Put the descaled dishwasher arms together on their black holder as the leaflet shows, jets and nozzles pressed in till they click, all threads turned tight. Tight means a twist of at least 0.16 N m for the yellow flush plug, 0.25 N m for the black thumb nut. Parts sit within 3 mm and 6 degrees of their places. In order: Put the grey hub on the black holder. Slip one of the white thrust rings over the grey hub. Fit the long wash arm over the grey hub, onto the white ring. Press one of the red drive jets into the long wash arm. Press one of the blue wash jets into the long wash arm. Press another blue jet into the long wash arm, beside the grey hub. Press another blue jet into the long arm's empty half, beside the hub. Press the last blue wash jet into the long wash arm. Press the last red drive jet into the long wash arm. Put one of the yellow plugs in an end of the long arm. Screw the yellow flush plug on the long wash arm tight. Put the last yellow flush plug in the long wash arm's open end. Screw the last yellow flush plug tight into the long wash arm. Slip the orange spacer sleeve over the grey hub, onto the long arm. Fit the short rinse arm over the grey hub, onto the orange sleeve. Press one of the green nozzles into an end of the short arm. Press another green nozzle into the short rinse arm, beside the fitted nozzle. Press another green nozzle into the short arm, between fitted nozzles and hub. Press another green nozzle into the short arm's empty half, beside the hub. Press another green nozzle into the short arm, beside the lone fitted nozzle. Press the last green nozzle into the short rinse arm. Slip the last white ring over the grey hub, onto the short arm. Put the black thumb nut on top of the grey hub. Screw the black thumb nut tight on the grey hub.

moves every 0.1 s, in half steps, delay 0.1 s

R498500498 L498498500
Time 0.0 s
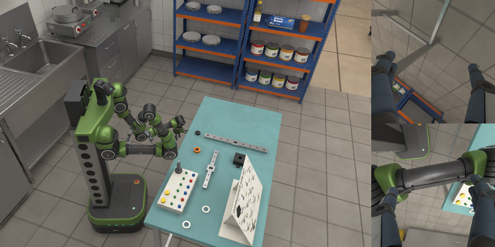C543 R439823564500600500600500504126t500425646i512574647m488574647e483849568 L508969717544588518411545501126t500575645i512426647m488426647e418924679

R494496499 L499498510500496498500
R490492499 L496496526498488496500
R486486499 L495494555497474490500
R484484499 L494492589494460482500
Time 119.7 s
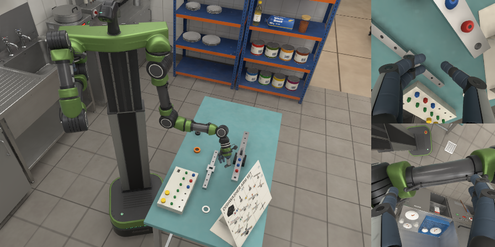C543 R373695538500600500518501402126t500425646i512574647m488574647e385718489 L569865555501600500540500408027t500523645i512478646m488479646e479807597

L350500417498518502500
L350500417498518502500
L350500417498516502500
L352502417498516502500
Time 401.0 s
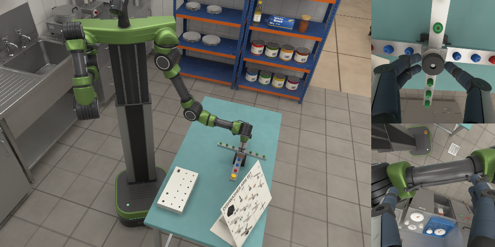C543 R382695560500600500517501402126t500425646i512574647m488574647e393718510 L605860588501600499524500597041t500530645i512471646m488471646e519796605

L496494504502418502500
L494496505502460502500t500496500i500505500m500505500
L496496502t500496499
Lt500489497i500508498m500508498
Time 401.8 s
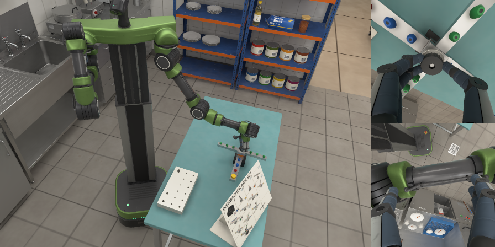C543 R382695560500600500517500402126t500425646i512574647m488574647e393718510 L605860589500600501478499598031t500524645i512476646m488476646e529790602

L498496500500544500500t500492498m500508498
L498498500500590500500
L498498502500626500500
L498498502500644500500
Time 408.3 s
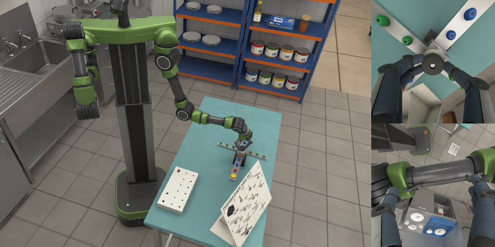C543 R382695560500600500517500402126t500425646i512574647m488574647e393718510 L606860588500600500598500521032t500526645i512477646m488476647e506802612

L498498502498478500500t500503500i500497500m500497500
L496500502498432500500t500502500
L496498502500390500500
L498498502502364500500i500498500m500498500
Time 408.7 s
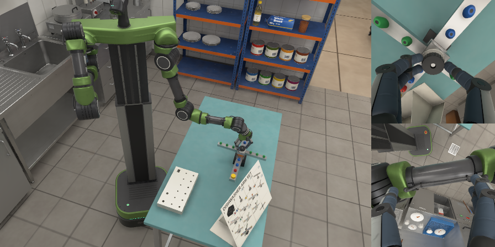C543 R382695560500600501517501402126t500425646i512574647m488574647e393718510 L605860588500600500596500527039t500529645i512473646m488473647e507802611

L500496504502354498500
L498496504502350498500
L498496504502350500500
L496496504502350502500
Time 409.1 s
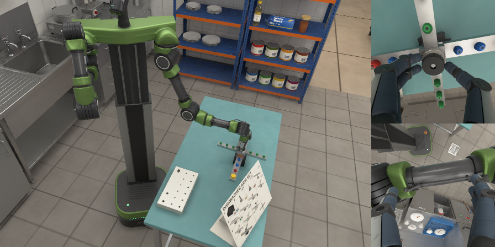C543 R382695560500600500517500402126t500425646i512574647m488574647e393718510 L605861588500600499551501586041t500529645i512472646m488471647e516798606

L496494504502374502500t500497501i500505500m500505500
L496494504502418502500
L496494504502458502500t500496501m500505500
L496496502t500498500
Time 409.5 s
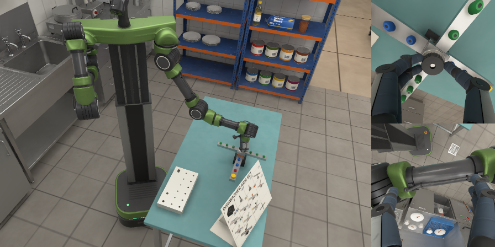C543 R382695560500600500517500402126t500425646i512574647m488574647e393718510 L605861588501600500482500598036t500528645i512475646m488474647e528791602

L496498502500520502500t500490497i500507498m500508498
L498498502500568500500t500484494i500513496m500514496
L498498502500612500500t500488496i500510497m500510497
L498496500500638500500t500491497i500508498m500508497
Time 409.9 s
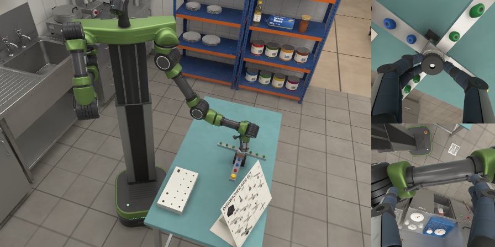C543 R382695560500600500517500402126t500425646i512574647m488574647e393718510 L605861588500600500486500599031t500525645i512476646m488476647e528791602

L498496500500646500500t500490497i500509498m500509497
L498496500502650498500t500489496m500510497
L498496500500650498500t500486496i500511497m500511497
L498496500500650496500
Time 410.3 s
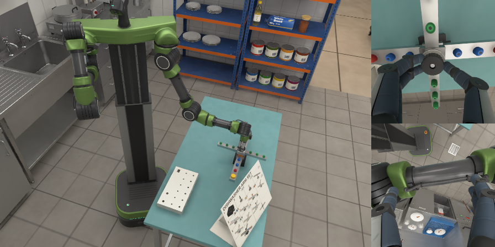C543 R382695560500600500517500402126t500425646i512574647m488574647e393718510 L606861588499600500559501580031t500525645i512477646m488477646e515798606

L498496502500624496500t500493498i500505498m500505498
L498496502500580496500t500501500i500499500m500499500
Lt500501500i500498500m500498500
Lt500502500i500497500m500497500
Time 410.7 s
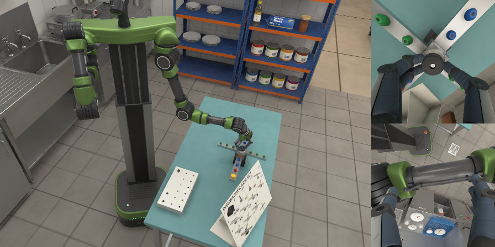C543 R382695560500600500517501402126t500425646i512574647m488574647e393718510 L606861588500600501598500522033t500526645i512476646m488476646e506802612

L498498500498478498500t500503500i500497500m500497500
L498498502498432500500
L498498502498390500500
L498498502500364500500i500498500m500498500
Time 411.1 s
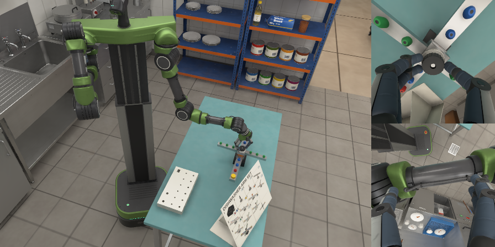C543 R382695560500600500517501402126t500425646i512574647m488574647e393718510 L605861588500600500596500528039t500529645i512473646m488473646e507802611

L498496502502354498500i500498500
L498496502504350500500
L498496504504350500500m500499500
L496496504502350502500
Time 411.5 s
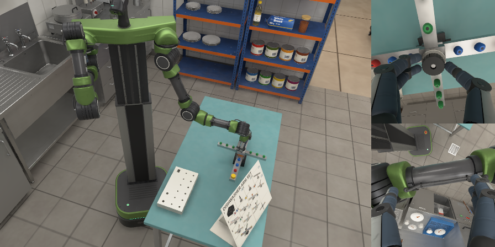C543 R382695560500600500517500402126t500425646i512574647m488574647e393718510 L605861588500600499550501587041t500530645i512471646m488471646e516798606

L496494504502374502500t500496500i500504500m500505500
L496494504502418502500m500505500
L496494504502460502500i500504500
Li500501500m500501500
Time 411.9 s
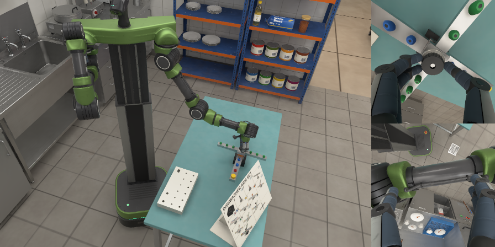C543 R382695560500600500517500402126t500425646i512574647m488574647e393718510 L605861588500600500481500598036t500527645i512474646m488474646e529790602

Lt500490497i500508498m500508498
Lt500480493i500515495m500516495
Lt500477491i500519494m500520494
Lt500479492m500519494
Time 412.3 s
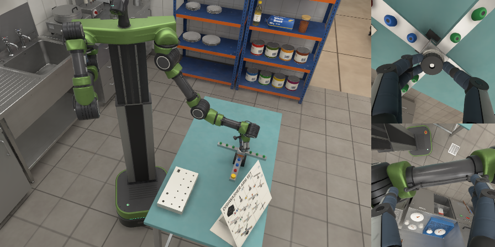C543 R382695560500600500517500402126t500425646i512574647m488574647e393718510 L605861589500600501475499597031t500524644i512476646m488476646e530790602

L496496500500506500500t500479492m500519494
L498498500500544500500t500480493i500517495m500518494
L498498500500590500500
L498498500500626500500t500481493i500516495m500517494
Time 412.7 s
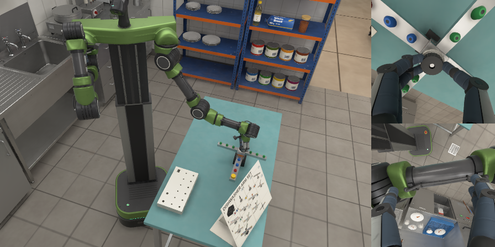C543 R382695560500600500517500402126t500425646i512574647m488574647e393718510 L605861589500600500480499598030t500524644i512476646m488476646e529790602

L498498502500644498500i500515495m500516495
L498498500500650498500t500482494i500515496
L498498500500652498500
L498498500500652498500i500514496m500515495
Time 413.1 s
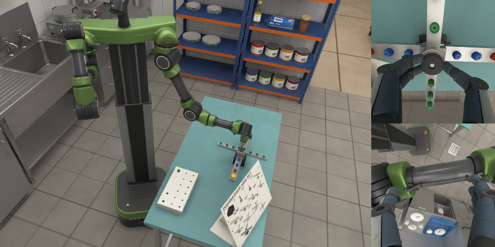C543 R382695560500600500517500402126t500425646i512574647m488574647e393718510 L606861588499600500550501587030t500524644i512476646m488476646e517798606

L498498500500642498500t500486496i500511497m500511497
L498498502500604496500t500495499i500504499m500504499
Lt500501500i500499500m500499500
Lt500502500i500498500m500498500
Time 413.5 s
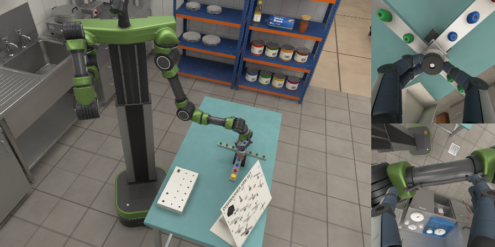C543 R382695560500600500517501402126t500425646i512574647m488574647e393718510 L606861588499600501596501527031t500525644i512476646m488476646e507802611

L496498500500498498500t500503500i500497500m500497500
L496498500500456500500
L496498502500410500500
L498498502500374500500
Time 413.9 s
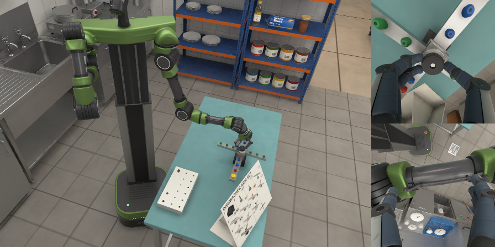C543 R382695560500600500517501402126t500425646i512574647m488574647e393718510 L605861588500600500597500523038t500528645i512473646m488473646e506802612

L498498504500358498500
L498496502502352498500
L498494504502350500500
L498494502502350500500
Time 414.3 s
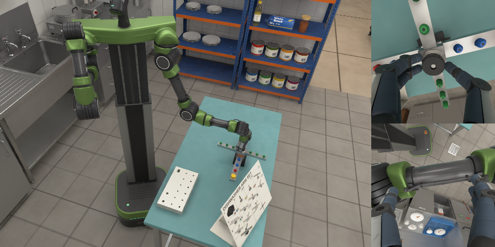C543 R382695560500600500517500402126t500425646i512574647m488574647e393718510 L605861588500600499558501582039t500529645i512473646m488473646e515799606

L498494504502358502500t500497501i500504500m500504500
L496494504502396502500
L496496504502440502500t500496500
Lt500495498i500503499m500503499
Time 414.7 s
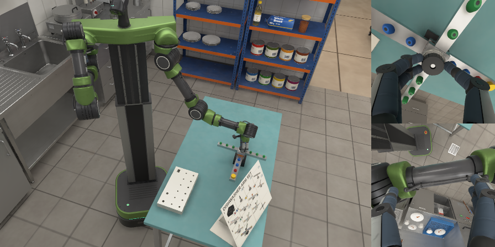C543 R382695560500600500517500402126t500425646i512574647m488574647e393718510 L605861588501600500484500599035t500527645i512475646m488475646e528791602

L496496502500500500500t500486495i500511497m500511497
L498496502500544500500t500480492i500517494m500517494
L498496500500590500500i500516495
L498496500500626500500t500486496i500513497m500513497
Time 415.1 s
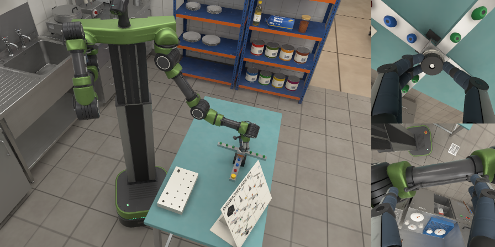C543 R382695560500600500517500402126t500425646i512574647m488574647e393718510 L605861589500600500479500598031t500524644i512476646m488476646e529790602

L498496500500642500500t500487496i500511497m500511497
L498496502500648500500t500485496i500513497m500513497
L498496500500650498500t500484495i500514496m500514496
L498496500500652498500t500482494m500515495
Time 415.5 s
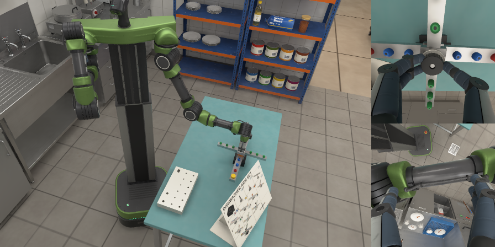C543 R382695560500600500517500402126t500425646i512574647m488574647e393718510 L605861588499600500549501587031t500525644i512477646m488477646e517797605

L498496500500644496500t500487496i500510497m500511497
L498496502500604496500t500495499i500503499m500503499
Lt500501500i500499500m500499500
Lt500502500i500498500m500498500
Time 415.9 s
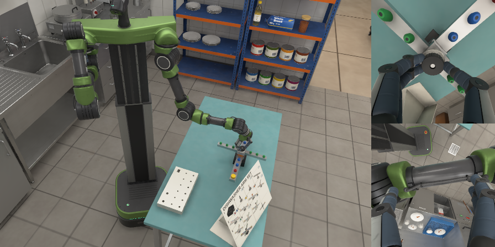C543 R382695560500600500517501402126t500425646i512574647m488574647e393718510 L606861588499600501596501528031t500525645i512477646m488477646e507802611

L498496500500500498500t500503500i500497500m500497500
L498498500498456498500i500497500m500497500
L496498502500410500500t500502500
L498498502500374500500t500501500i500497500m500497500
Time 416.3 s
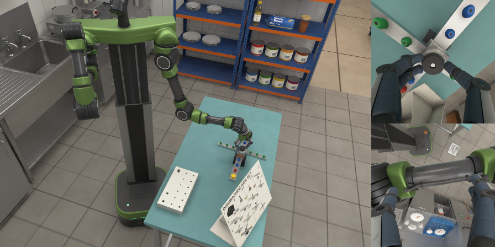C543 R382695560500600500517501402126t500425646i512574647m488574647e393718510 L605861588500600500597500524038t500529645i512474647m488474646e506802612

L498498504502358500500m500498500
L500496502502352498500t500499500
L498496504502350498500t500500501
L496496504502350500500t500501500
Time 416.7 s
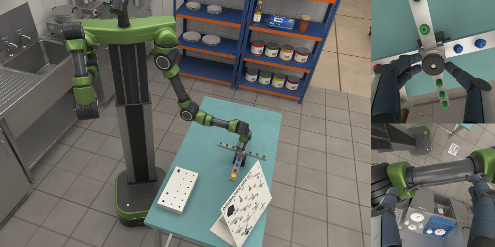C543 R382695560500600500517500402126t500425646i512574647m488574647e393718510 L605861588500600499557501582041t500530645i512471647m488471646e515798606

L496496504502358502500t500497500i500504500m500504500
L496494504502396502500t500495500i500505500m500505500
L496494504502440502500i500505500m500505500
L496496502502474502500t500498500i500502500m500502500
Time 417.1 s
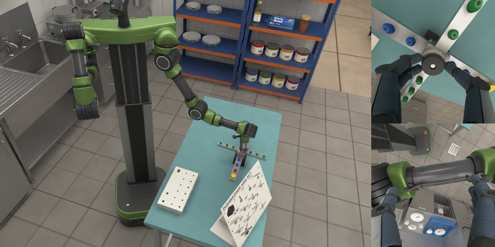C543 R382695560500600500517500402126t500425646i512574647m488574647e393718510 L605861588501600500484500599036t500527645i512474647m488474646e528791602

Lt500489497i500509498m500509498
Lt500481493i500515495m500515495
Lt500481493i500516495m500516495
Lt500484494i500514496m500514496
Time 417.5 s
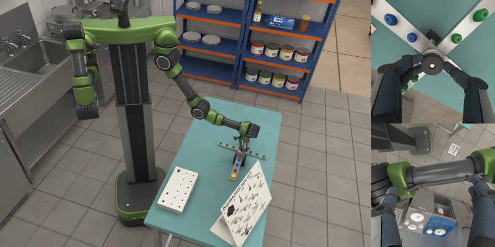C543 R382695560500600500517500402126t500425646i512574647m488574647e393718510 L605861588500600501472499596031t500524645i512476646m488476646e530789601

Lt500490497i500509498m500510498
L498496502500526500500t500491498i500508498m500509498
L498496502498570500500
L498496502498612500500m500508498
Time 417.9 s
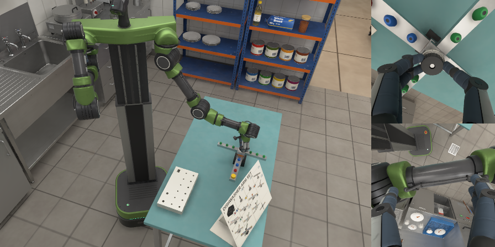C543 R382695560500600500517500402126t500425646i512574647m488574647e393718510 L605861588500600501478499598031t500525645i512476646m488476646e530789601

L498496502500636500500i500507498m500507498
L498498502502646498500
L498498500502648498500i500508498m500508498
L498496500500650498500t500489497
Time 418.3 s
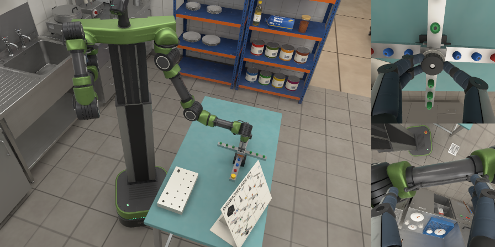C543 R382695560500600500517501402126t500425646i512574647m488574647e393718510 L606861588499600500549501587031t500525645i512476646m488476646e519796605

L498496500500650498500m500509498
L498496502500626496500t500494499i500504499m500504499
L498496502500580496500t500500501i500499500m500499500
Lt500501500i500498500m500498500
